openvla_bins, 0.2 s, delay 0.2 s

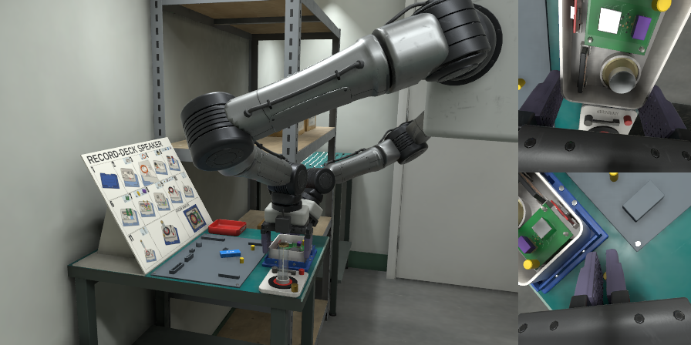R 80 168 1195, -48 84 -25, -65 -15 75, 8. L 65 178 1050, 1 96 27, 96 6 -28, 87. Base. Camera 410, 1 -98 -18

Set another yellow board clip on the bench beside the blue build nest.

128 128 128 128 128 128 63 128 128 128 128 128 128 220 128 128 128
